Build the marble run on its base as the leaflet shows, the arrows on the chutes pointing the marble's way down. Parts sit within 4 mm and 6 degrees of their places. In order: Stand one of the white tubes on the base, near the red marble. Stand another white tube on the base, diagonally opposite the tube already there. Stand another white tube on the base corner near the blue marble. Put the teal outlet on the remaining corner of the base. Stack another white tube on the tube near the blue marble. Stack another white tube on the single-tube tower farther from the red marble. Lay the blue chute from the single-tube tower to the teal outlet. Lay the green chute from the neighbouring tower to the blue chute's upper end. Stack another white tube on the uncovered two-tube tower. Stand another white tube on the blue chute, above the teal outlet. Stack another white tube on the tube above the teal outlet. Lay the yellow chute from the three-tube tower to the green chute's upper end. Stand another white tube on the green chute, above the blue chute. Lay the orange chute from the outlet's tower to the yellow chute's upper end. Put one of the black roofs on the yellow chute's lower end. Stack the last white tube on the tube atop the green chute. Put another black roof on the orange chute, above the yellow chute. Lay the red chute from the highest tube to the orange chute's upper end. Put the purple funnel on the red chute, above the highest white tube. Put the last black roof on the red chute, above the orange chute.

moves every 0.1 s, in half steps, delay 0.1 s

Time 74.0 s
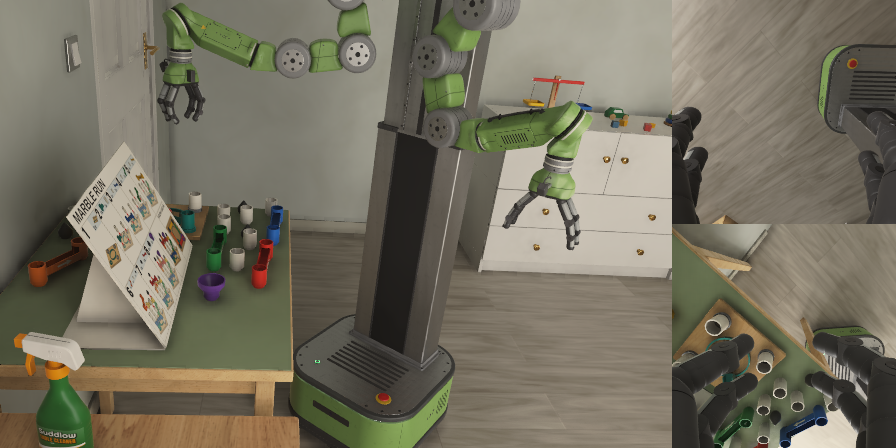C525 R404612662500600500565500576046t519469647i518531647m482531647r482469647e479566664 L630633558500600500421500561126t518574647i518426647m482426647r482574647e580591612

R509508492500504500500
R520520482500512500500
R531536469500532500500
R536544462500552500500
R536546462500568500500
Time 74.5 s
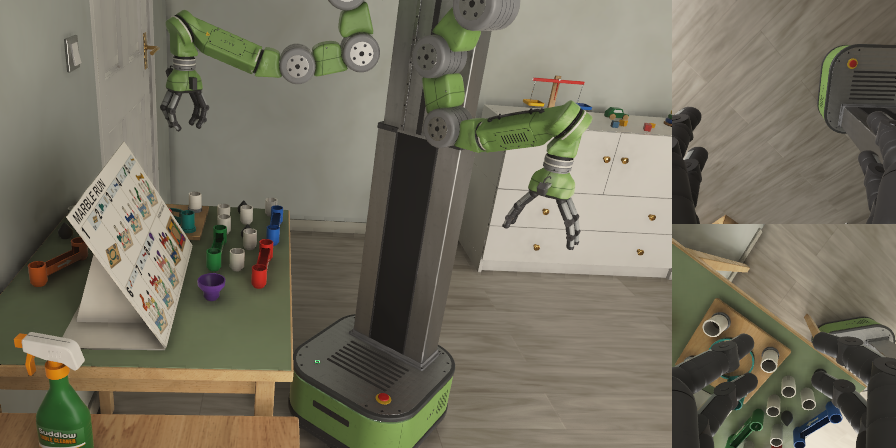C525 R408618657500600500576500565046t519469647i518531647m482531647r482469647e482570663 L630633558500600500421500561126t518574647i518426647m482426647r482574647e580591612

R532540466500574500500
R527534471500576500500
R527532474500578500500
R523530476500578500500
R523528476500578500500
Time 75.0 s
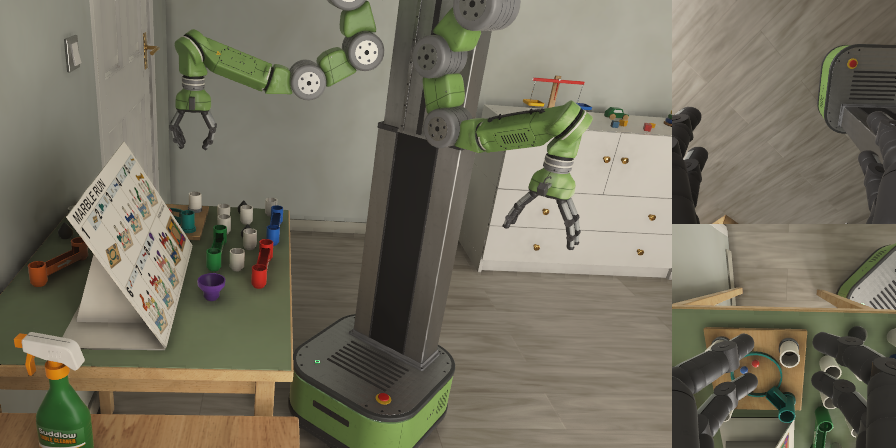C525 R416628649500600500600500505046t519469647i518531647m482531647r482469647e489579662 L630633558500600500421500561126t518574647i518426647m482426647r482574647e580591612

R521526477500578500500
R522526478498578501500
R522528478498578501500
R522528478500578500500
R521528477499578498500
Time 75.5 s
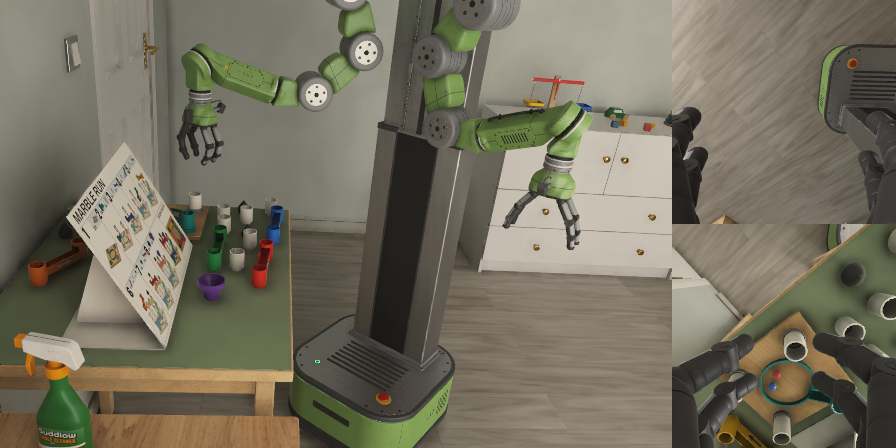C525 R420634643499600500584501446046t519469647i518531647m482531647r482469647e494587661 L630633558500600500421500561126t518574647i518426647m482426647r482574647e580591612

R523526476498576501500
R525530475498578501500
R527532474500578500500
R527534471500578500500
R528536468498576501500
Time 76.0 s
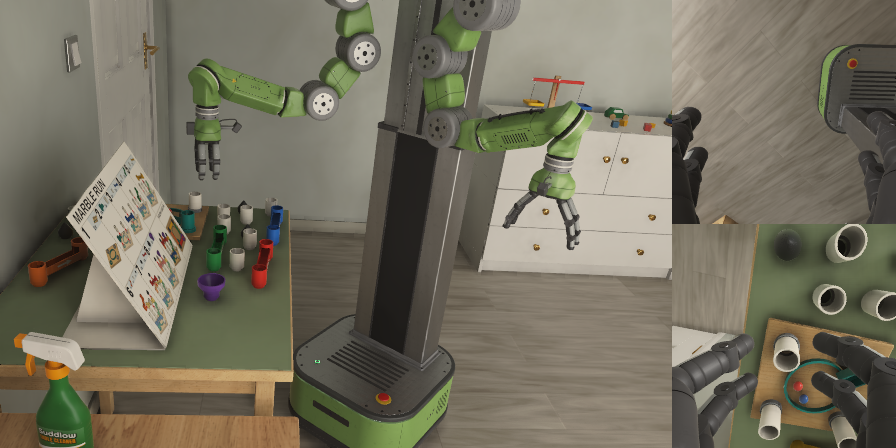C525 R427643636500600501524501403046t519469647i518531647m482531647r482469647e498592661 L630633558500600500421500561126t518574647i518426647m482426647r482574647e580591612

R533542465498568501500
R533544465498556501500
R529538470499536498500
R521526479499518498500
R510512490
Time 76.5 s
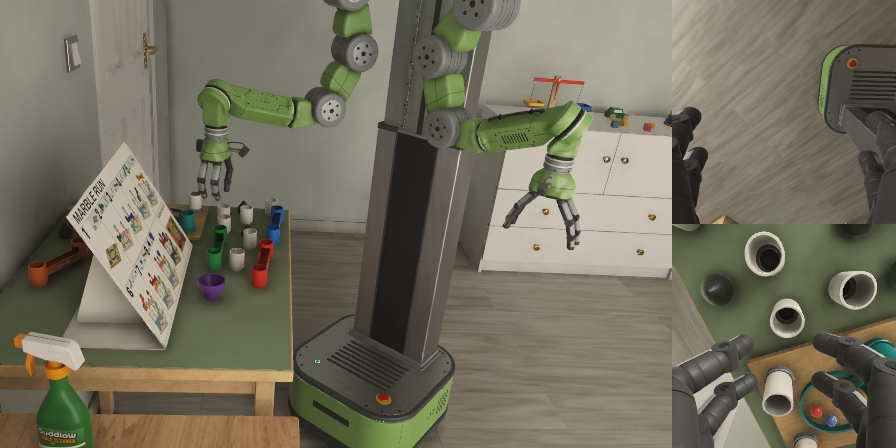C525 R434653628500600501476501403046t519469647i518531647m482531647r482469647e503597661 L630633558500600500421500561126t518574647i518426647m482426647r482574647e580591612

hold
R500498500498500501500
hold
hold
R501520502
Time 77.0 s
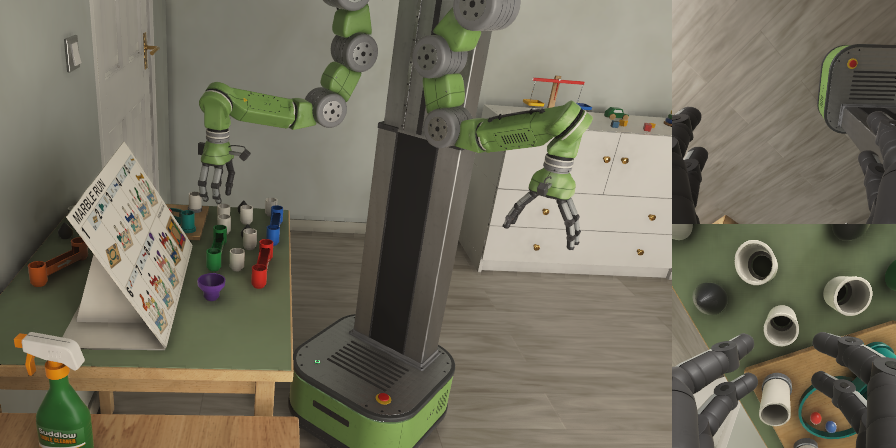C525 R435654627500600500475500403046t519469647i518531647m482531647r482469647e503597662 L630633558500600500421500561126t518574647i518426647m482426647r482574647e580591612

R502540503
R502550503
R501546502
R501536502
R501522502
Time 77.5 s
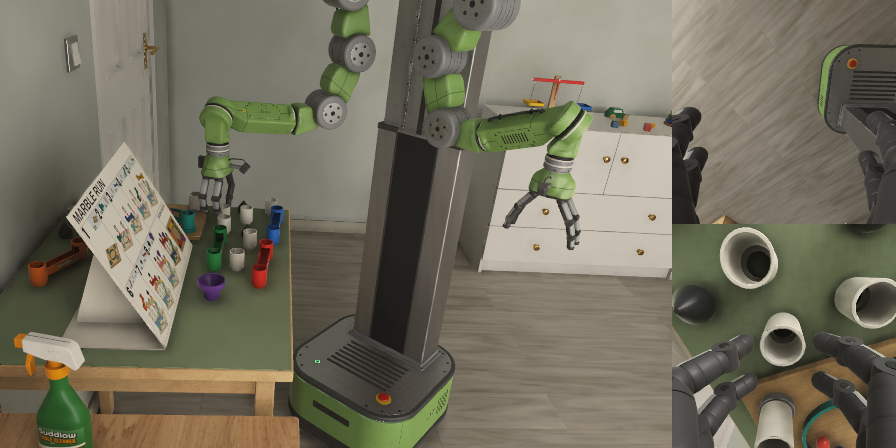C525 R435664627500600501475501403046t519469647i518531647m482531647r482469647e503599662 L630633558500600500421500561126t518574647i518426647m482426647r482574647e580591612

R501510502
R503506501
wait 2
R501500502
hold
Rt500503500i500497500m500497500r500503500
Rt500509500i500492500m500491500r500509500
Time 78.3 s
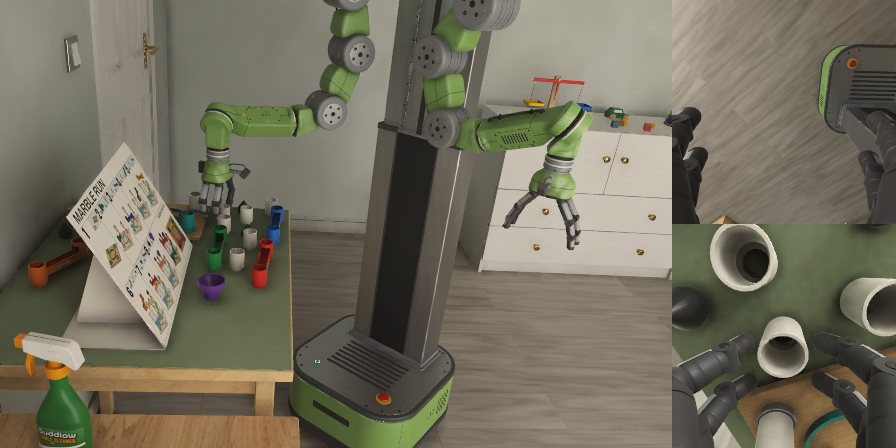C525 R435667627500600500475500403046t519469647i518531647m482531647r482469647e504599662 L630633558500600500421500561126t518574647i518426647m482426647r482574647e580591612

Rt500512500i500488500m500487500r500513500
Rt500513500i500488500m500487500r500513500
Rt500503499i500496499m500495499r500505499
Rt500514493i500479491m500482491r500518491
Rt500525487i500462480m500468481r500532481
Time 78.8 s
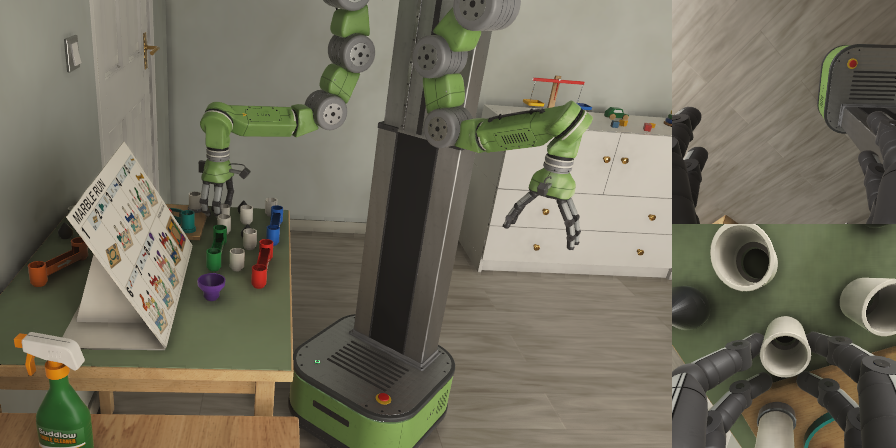C525 R435667627500600500475500403029t519479648i518524648m482518647r482482647e504599662 L630633558500600500421500561126t518574647i518426647m482426647r482574647e580591612

Rt500532483i500456473m500464476r500536476
R500496500m500475484r500525484
R500482500t500533483i500455473m500473484r500527484
R498466501
R488452500m500473483r500527483
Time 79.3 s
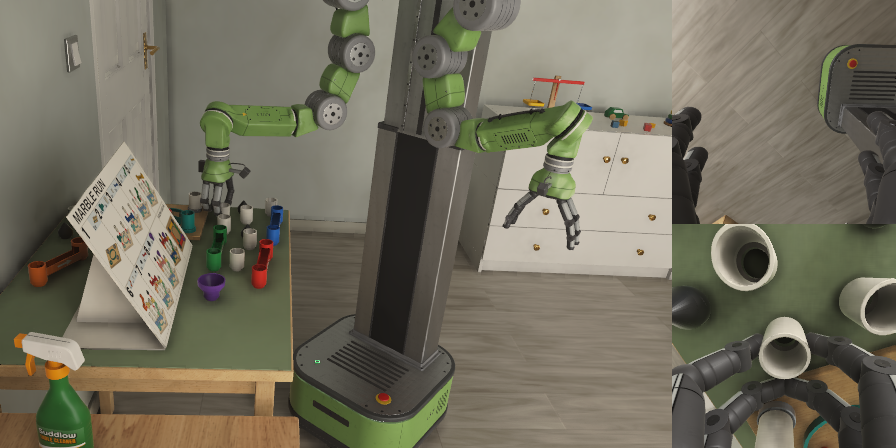C525 R435666627500600500475500403026t519480646i518522646m482505640r482495640e504599662 L630633558500600500421500561126t518574647i518426647m482426647r482574647e580591612

R476444498
R461446496
R450452496
R435456498e442478478
R419460502e429474476
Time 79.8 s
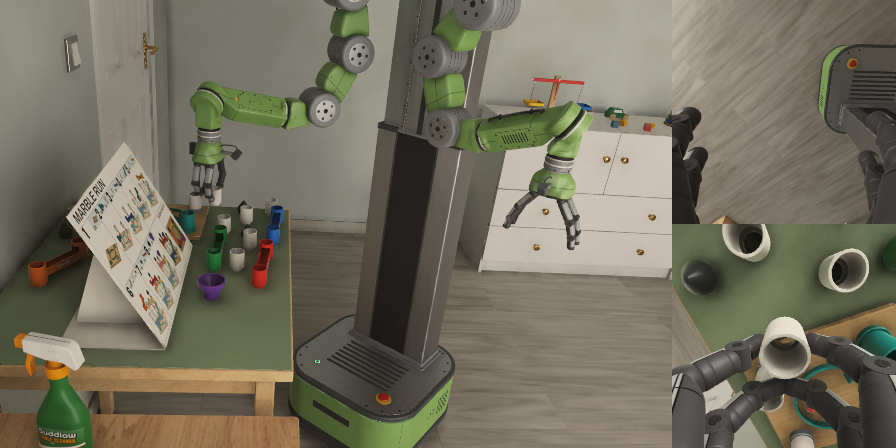C525 R429654626500600500475500403026t519480646i518522646m482505641r482495641e497597659 L630633558500600500421500561126t518574647i518426647m482426647r482574647e580591612

R402466509e416470476
R390476516e405468478
R381482521
R376486524
R381488525
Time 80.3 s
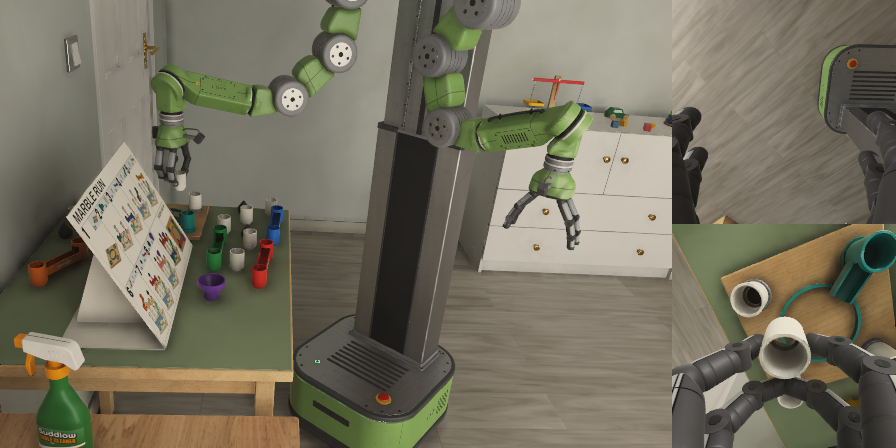C525 R402646629501600500475500403026t519480646i518522646m482505641r482495641e475588653 L630633558500600500421500561126t518574647i518426647m482426647r482574647e580591613

R394490523
R424492515
R453494510
R480496505
hold
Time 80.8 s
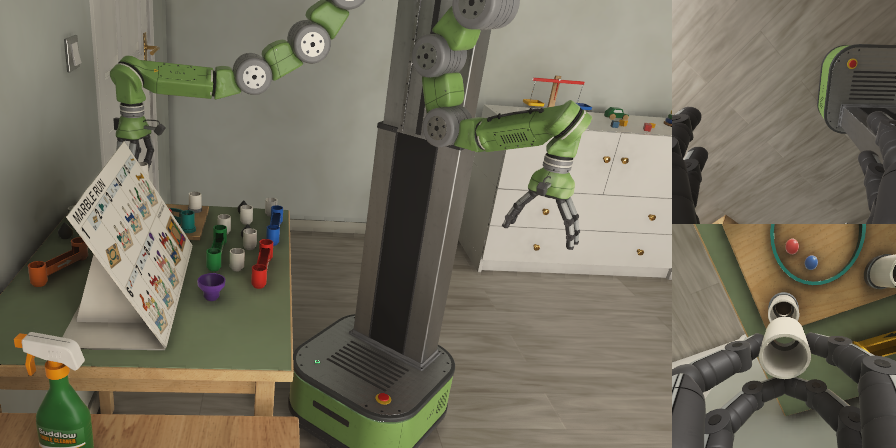C525 R379644633501600500475500403026t519480646i518522646m482505641r482495641e453576651 L630633558500600500421500561126t518574647i518426647m482426647r482574647e580591613

hold
hold
R506502499501500502500
R511506499
R515510498
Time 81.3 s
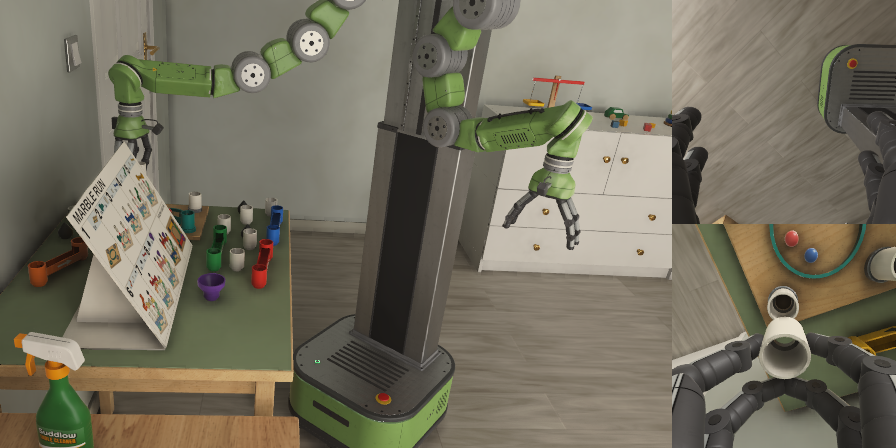C525 R378644633500600500475500403026t519480646i518522646m482505641r482495641e453576651 L630633558500600500421500561126t518574647i518426647m482426647r482574647e580591613

R515512498
R515512498
R513512499
R513512499
R509512500
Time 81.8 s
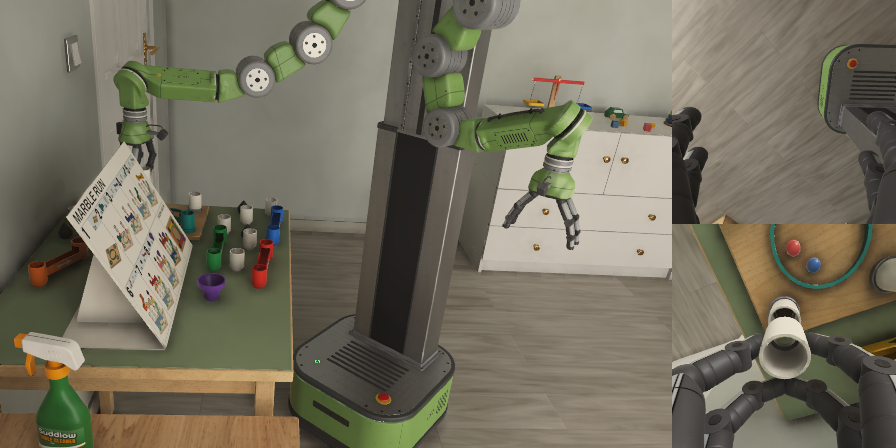C525 R381647633499600501475501403026t519480646i518522646m482505641r482495641e456578651 L630633558500600500421500561126t518574647i518426647m482426647r482574647e580591613

R506510499
R504508500
R503508501
R501512502
R500514500
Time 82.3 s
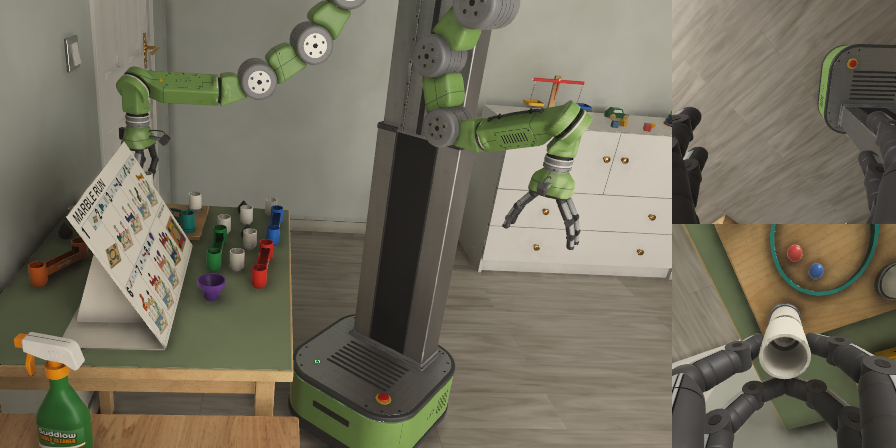C525 R382651633500600501475501403026t519480646i518522646m482505641r482495641e457580651 L630633558500600500421500561126t518574647i518426647m482426647r482574647e580591613

R503516501498500501500
R503518501
R505522502
hold
R505516502
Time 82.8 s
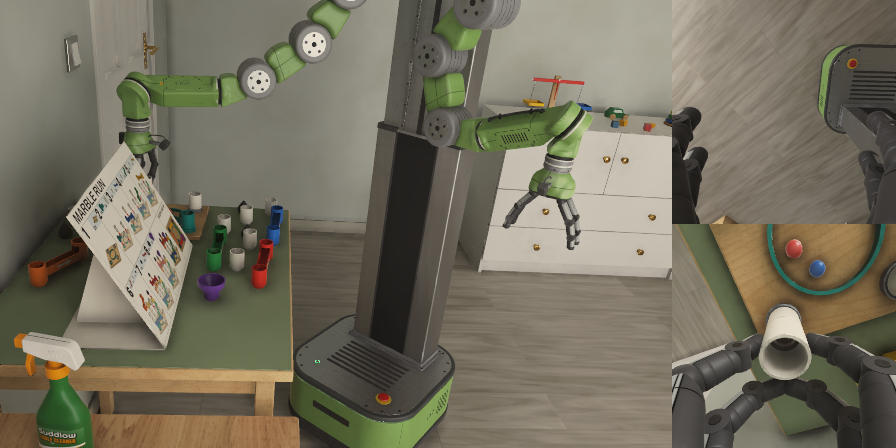C525 R382654633499600500475500403026t519480646i518522646m482505641r482495641e456579651 L630633558500600500421500561126t518574647i518426647m482426647r482574647e580591613

hold
hold
R505508502t500525489i500464483m500479487r500521487
R505502502t500509497i500486496m500492496r500508496
R505502502t500499500i500500501m500500501r500500501
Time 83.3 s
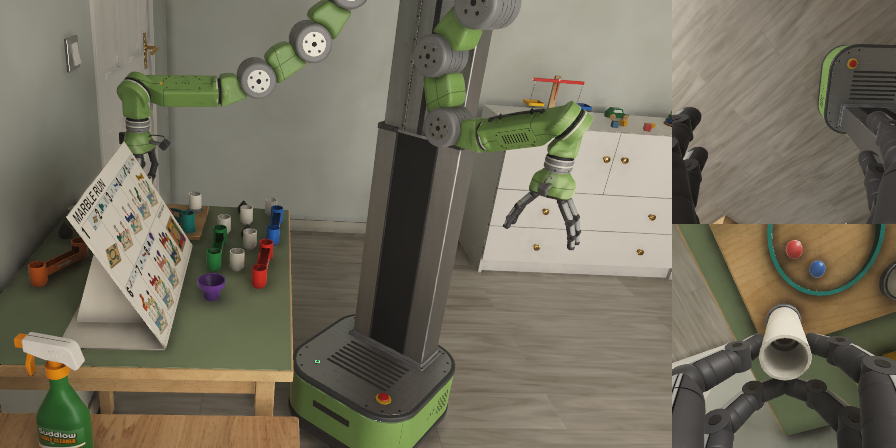C525 R382653633499600500475500403026t519480646i518522646m482505641r482495641e456579651 L631633558500600500421500561126t518574647i518426647m482426647r482574647e580591613

Rt500499500i500501500m500501500r500499500
R505502502t500499500i500501500m500501500r500499500
Rt500498499i500501499m500501499r500499499
Rt500494500i500505500m500508501r500492501
Rt500489500i500510500m500518503r500482503
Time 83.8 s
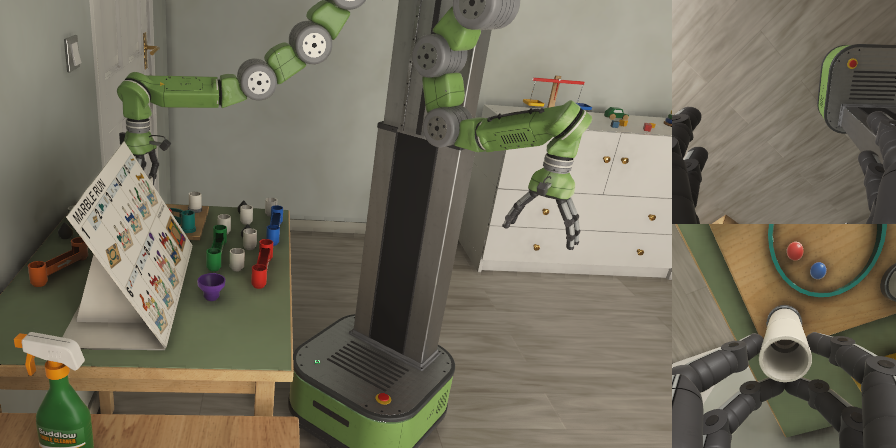C525 R382654633499600500475500403032t519477646i518525646m482507642r482493642e457580651 L630633558500600500421500561126t518574647i518426647m482426647r482574647e580591613

Rt500492501i500508500m500519504r500481504
Rt500497501i500503500m500515503r500485503
R501494502i500499501m500509502r500491502
R503482501i500498500
R503466501
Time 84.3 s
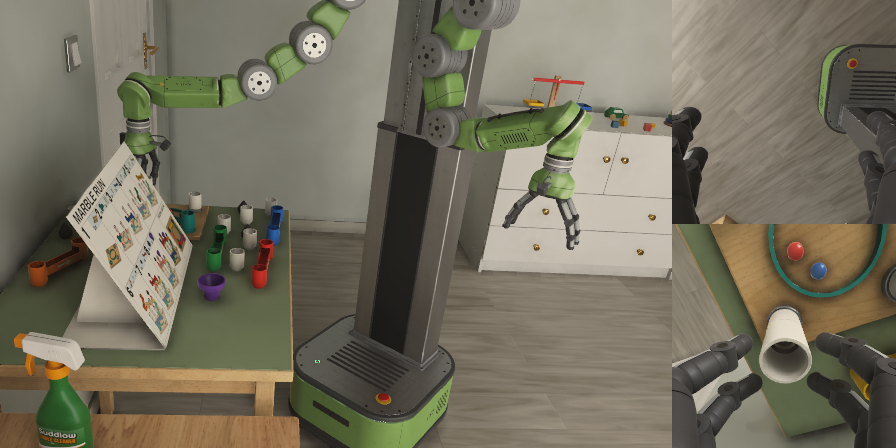C525 R382654633499600500475500403048t519469647i518532646m482528646r482472646e457580652 L630633558500600500421500561126t518574647i518426647m482426647r482574647e580591613

R508450498i500499500
R518442495m500501500r500499500
R548458483502504499500
R577480473502508499500
R601504464500512500500
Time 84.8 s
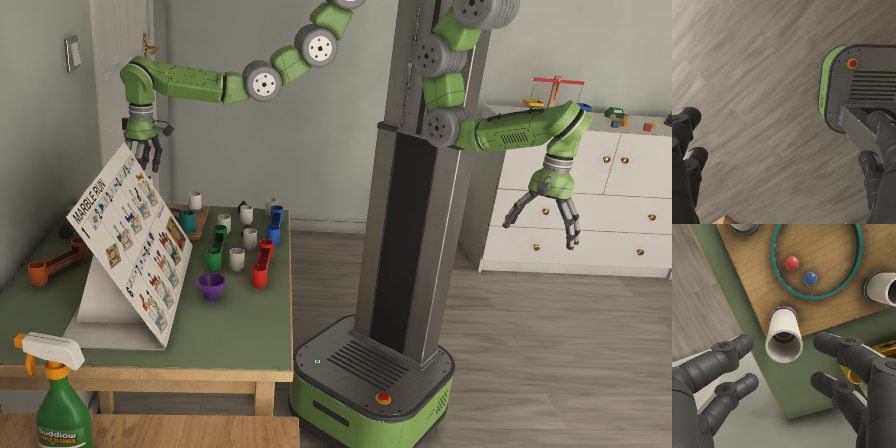C525 R386643631499600500474500403046t519469647i518531647m482530647r482470647e461582652 L630633558500600500421500561126t518574647i518426647m482426647r482574647e580591613

R612516458499516498500
R615526456499518498500
R612530455499518498500
R612532455499516498500
R609530457499516498500
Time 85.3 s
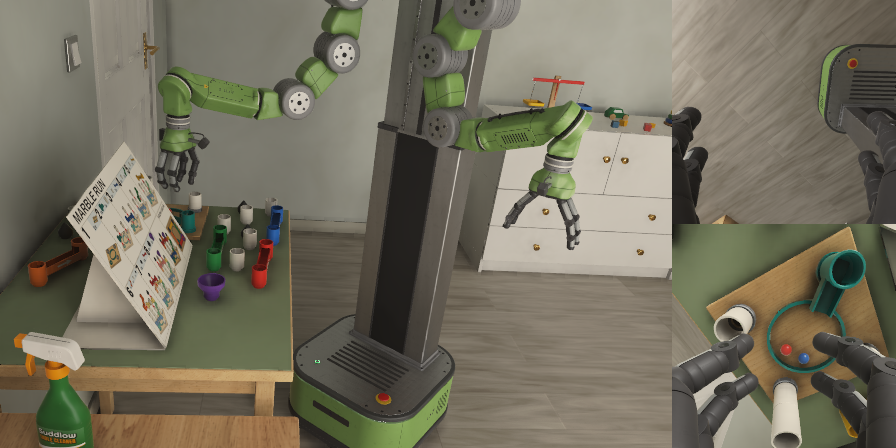C525 R410646622498600500463500407046t519469647i518531647m482531647r482469647e483592653 L630633558500600500421500561126t518574647i518426647m482426647r482574647e580591613

R602528461499512498500
R587524467499508498500
R564518475
R541512486
R519506494
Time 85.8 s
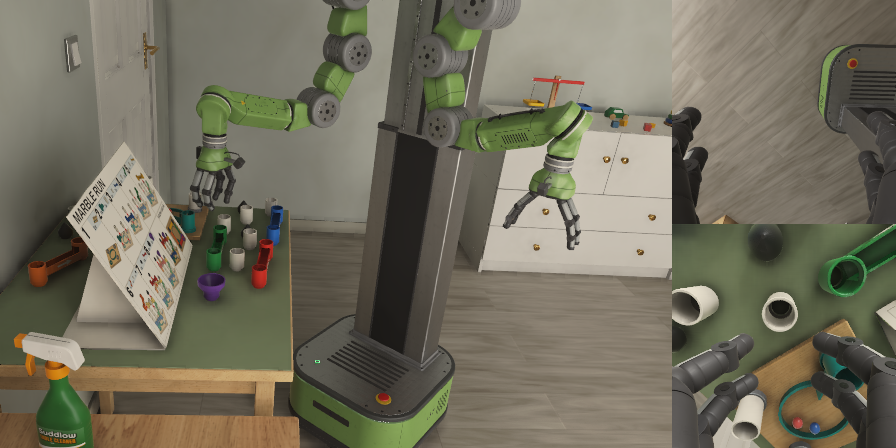C525 R436653611499600500453500412046t519469647i518531647m482531647r482469647e499597657 L630633558500600500421500561126t518574647i518426647m482426647r482574647e580591613

hold
hold
hold
hold
hold
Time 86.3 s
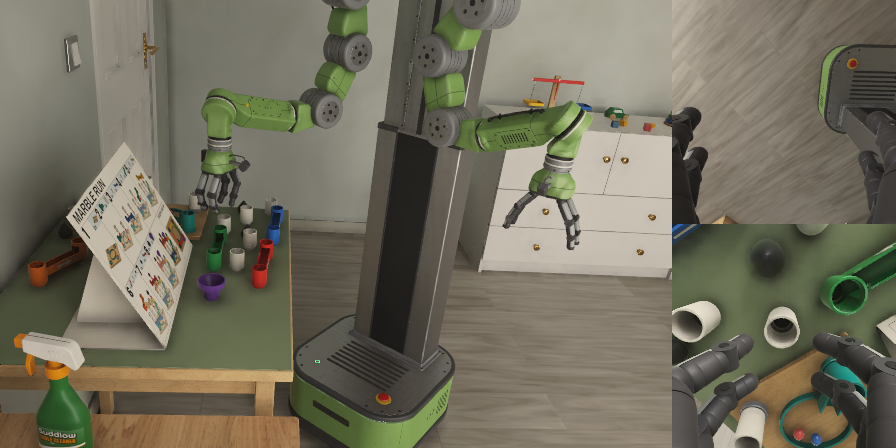C525 R439654610499600500453500412046t519469647i518531647m482531647r482469647e500597657 L630633558500600500421500561126t518574647i518426647m482426647r482574647e580591613

R499498503
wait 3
R501520502500494500500
R501540502500488500500
R499550503500488500500
R498546501500492500500
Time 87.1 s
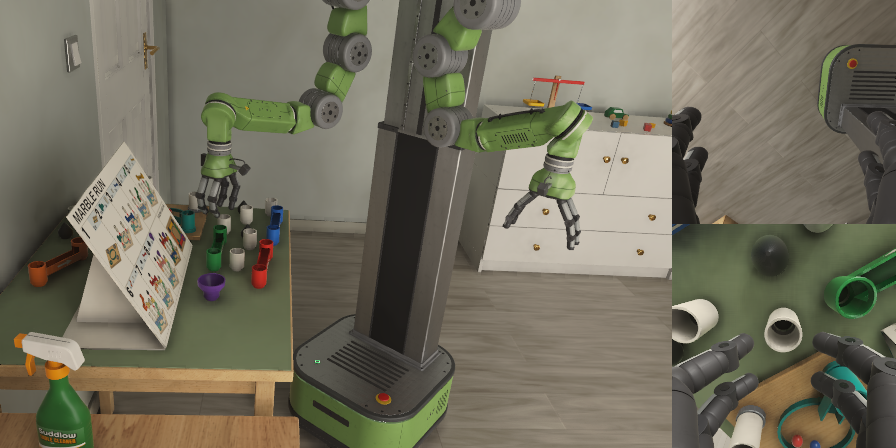C525 R439657611500600500456500410046t519469647i518531647m482531647r482469647e500597657 L630633558500600500421500561126t518574647i518426647m482426647r482574647e580591613

R501534502
R501522502500498500500
R501512502
R501506502
hold
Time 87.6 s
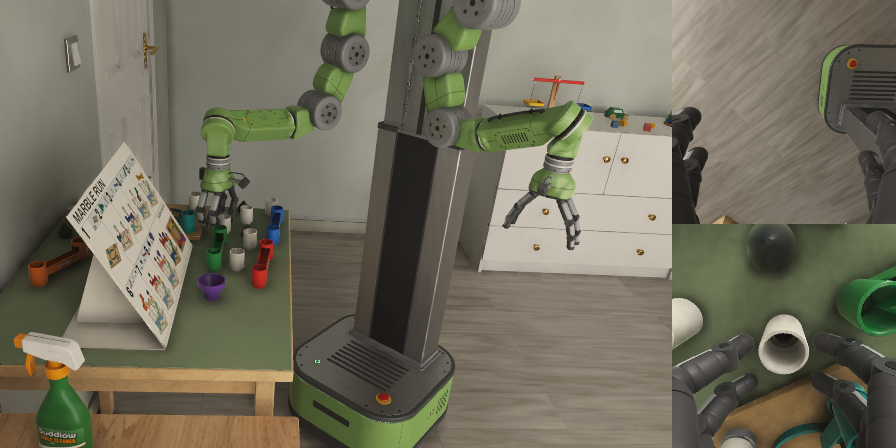C525 R438666611500600501460501408046t519469647i518531647m482531647r482469647e499598657 L630633558500600500421500561126t518574647i518426647m482426647r482574647e580591613

hold
Rt500506500i500494500m500495500r500505500
Rt500511500i500489500m500489500r500511500
Rt500512500i500488500m500488500r500512500
Rt500511500i500488500m500488500r500512500
Rt500506498i500491497m500493498r500507498
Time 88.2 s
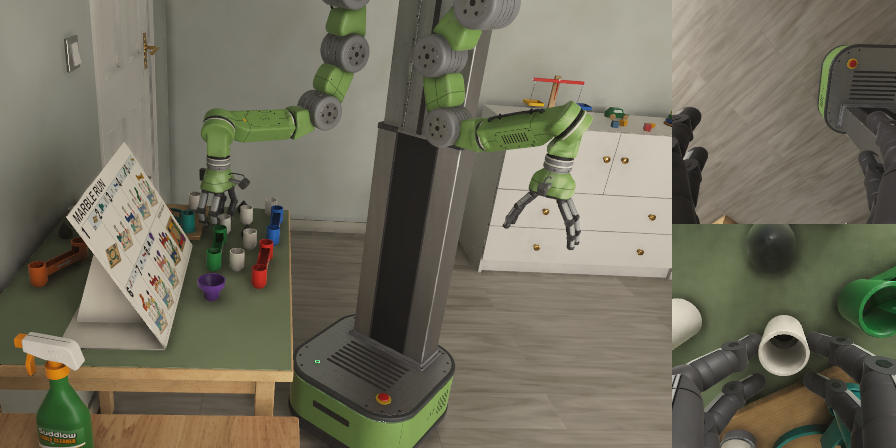C525 R438667611500600500460500408030t519478647i518523647m482522647r482478647e499598657 L630633558500600500421500561126t518574647i518426647m482426647r482574647e580591613

Rt500518491i500472487m500478489r500522489
R501502502t500529484i500458475m500466478r500534478
Rt500532483i500456473m500468479r500532479
R500490500t500534482i500454472m500473483r500527483
R500474500m500474484r500526484
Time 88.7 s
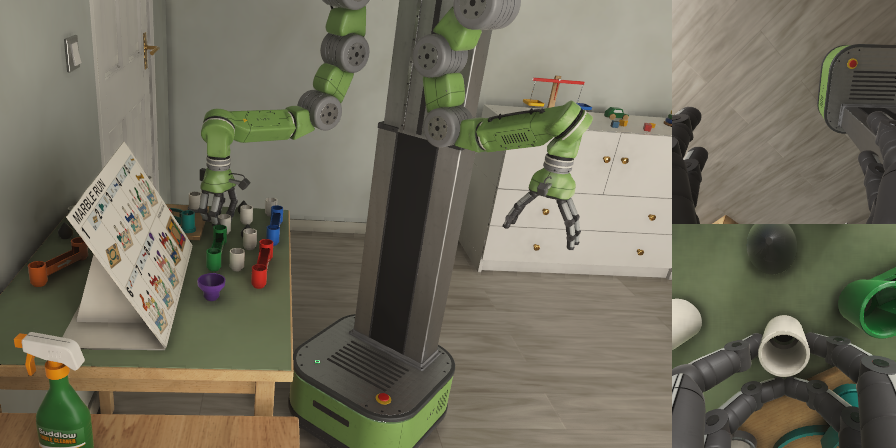C525 R438667611500600500460500408026t519480646i518521646m482505640r482495640e499598657 L630633558500600500421500561126t518574647i518426647m482426647r482574647e580591613

R496460500
R486452503r500526483
R467446502
R444442502
R428444499
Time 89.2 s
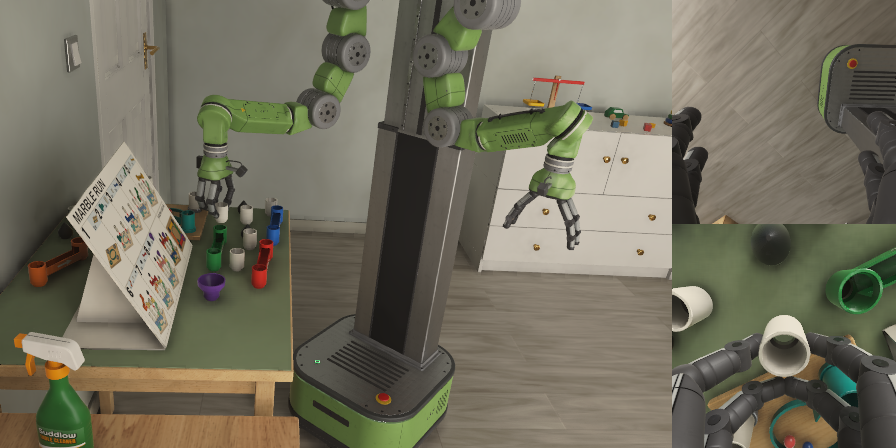C525 R435657611500600500460500408026t519480646i518521646m482505640r482495640e497597656 L630633558500600500421500561126t518574647i518426647m482426647r482574647e580591613

R420450497
R413462492
R402472489
R390482484
R378486479
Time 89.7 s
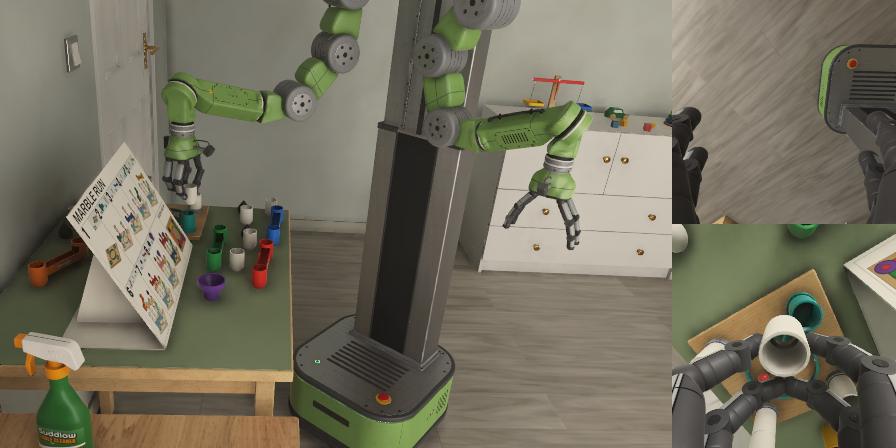C525 R414646609500600500460501408026t519480646i518521646m482505640r482495640e480590647 L630633558500600500421500561126t518574647i518426647m482426647r482574647e580591613

R379490476
R386492477
R408494483
R439494489
R469496494
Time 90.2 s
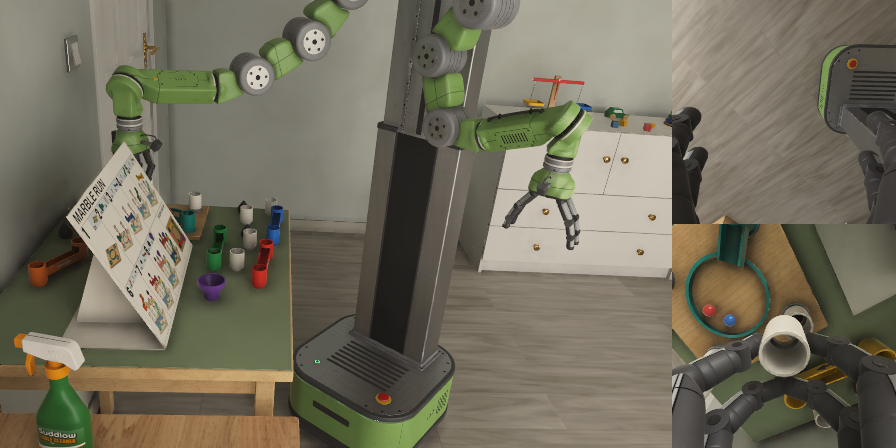C525 R384644604501600501460501408026t519480646i518521646m482505640r482495640e453572637 L630633558500600500421500561126t518574647i518426647m482426647r482574647e580591613

hold
hold
hold
hold
hold
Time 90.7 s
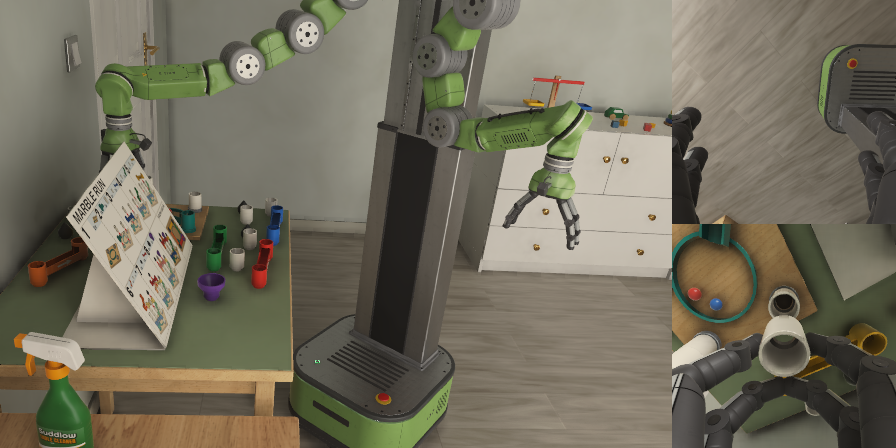C525 R380644603500600500460500408026t519480646i518521646m482505640r482495640e449568636 L630633558500600500421500561126t518574647i518426647m482426647r482574647e580591613

R504504500
R508506498
R512508498
R514510497
R513512495
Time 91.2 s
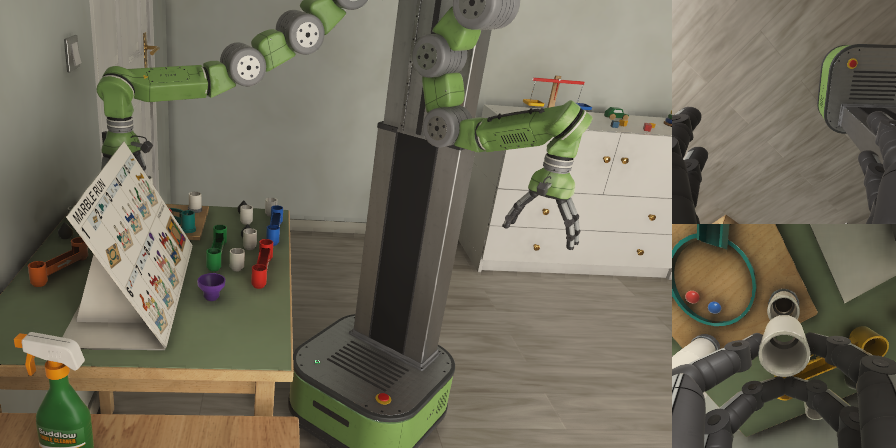C525 R381645602500600500460500408026t519480646i518521646m482505640r482495640e450568635 L630633558500600500421500561126t518574647i518426647m482426647r482574647e580591613

R511512496
R510512497499500503500
R508510498
R506508499
R504506500
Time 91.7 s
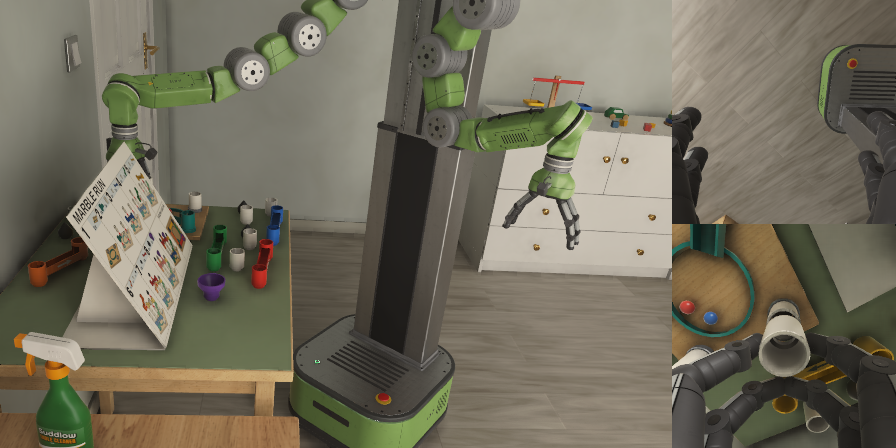C525 R384649601499600500460500408026t519480646i518521646m482505640r482495640e452571635 L630633558500600500421500561126t518574647i518426647m482426647r482574647e580591613

R503510501
R503512501
R501514502
R503516501
R504520503
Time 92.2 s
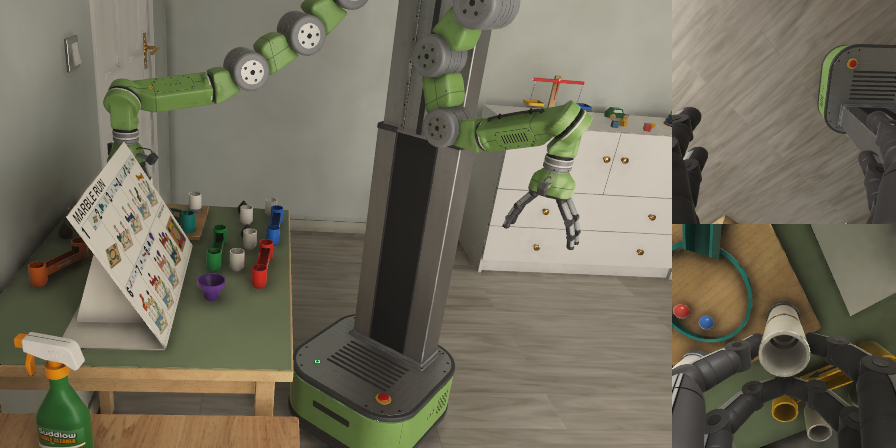C525 R384652601499600500460500408026t519480646i518521646m482505640r482495640e451571635 L630633558500600500421500561126t518574647i518426647m482426647r482574647e580591613

R504524503
R504520503
R504518503
hold
hold
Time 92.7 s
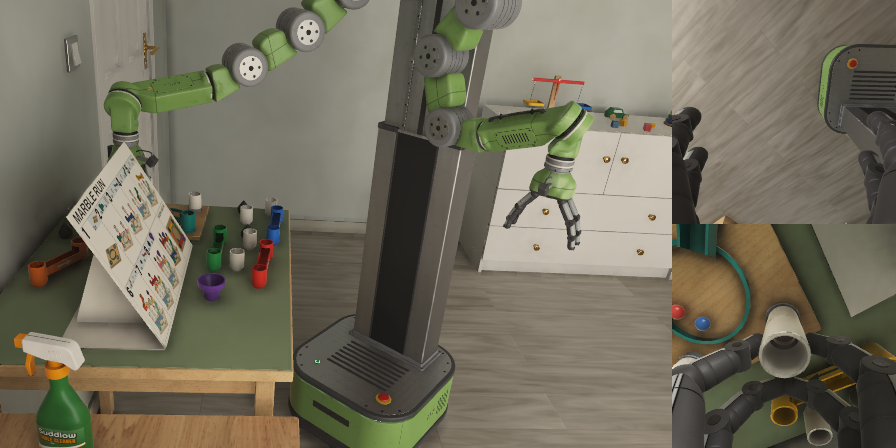C525 R384653601499600500461499408026t519480646i518522646m482505640r482495640e450569634 L631633558500600500421500561126t518574647i518426647m482426647r482574647e580591613

R504510503502500499500t500518493i501474489m500486492r500514492
R504504503t500501500i500499500m500499500r500501500
R504502503t500499500i500501500m500501500r500499500
Rt500498500m500501500r500499500
Rt500498500i500501500m500501500r500499500
Rt500498500i500501500m500502500r500498500
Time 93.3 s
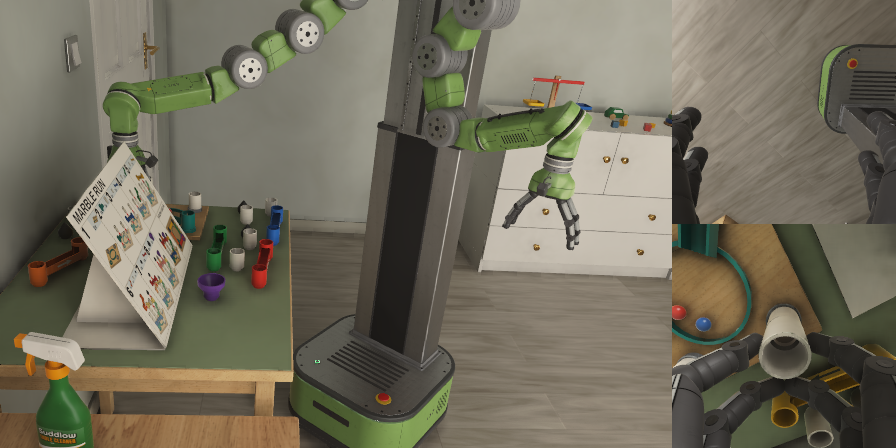C525 R384654601500600500461500408031t519478646i518524647m482507641r482493641e450570635 L630633558500600500421500561126t518574647i518426647m482426647r482574647e580591613

Rt500491500i500508500m500515503r500485503
Ri500508500m500519504r500481504
Rt499494500i500505500m500518504r500482504
Rt499499500m500511502r500489502
R501494502m500506501r500494501
